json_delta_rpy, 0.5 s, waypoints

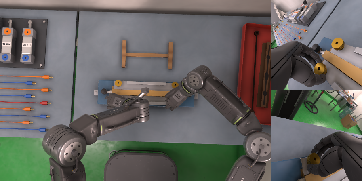R 489 -115 69, 0 0 -100, -70 71 0, 23, tips 13 21 105, 20 57 106, 5 57 105, -8 34 55, -18 33 50. L 489 115 70, 0 1 -100, -34 -94 -1, 24, tips 12 -20 104, 20 -57 105, 5 -57 105, -8 -34 55, -18 -32 50. Base. Camera 404 35 1240, 11 1 -99, 3 -100 0

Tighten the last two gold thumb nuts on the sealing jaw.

{"right": {"position": {"x": -0.1, "y": -0.5, "z": 0.2}, "rotation": {"roll": -0.1, "pitch": -0.1, "yaw": 0.0}, "grip": 0.05, "thumb": {"thumb_x": 3.7, "thumb_y": 36.3, "thumb_z": -17.2}, "index": {"index_x": -2.5, "index_y": -19.7, "index_z": -7.7}, "middle": {"middle_x": -0.4, "middle_y": -18.5, "middle_z": -8.2}, "ring": {"ring_x": 0.0, "ring_y": 0.0, "ring_z": -4.5}, "little": {"little_x": 0.7, "little_y": 0.0, "little_z": -3.9}}, "left": {"position": {"x": 0.1, "y": 0.2, "z": -0.1}, "rotation": {"roll": -0.1, "pitch": 0.0, "yaw": 0.1}, "grip": 0.06, "thumb": {"thumb_x": 3.2, "thumb_y": -30.2, "thumb_z": -11.6}, "index": {"index_x": -1.8, "index_y": 14.1, "index_z": -4.5}, "middle": {"middle_x": -0.9, "middle_y": 14.8, "middle_z": -6.2}, "ring": {"ring_x": 0.1, "ring_y": 0.1, "ring_z": -4.4}, "little": {"little_x": 0.5, "little_y": -0.3, "little_z": -4.0}}, "base": {"forward": 0.1, "left": 0.0, "turn_left": 0.0}}
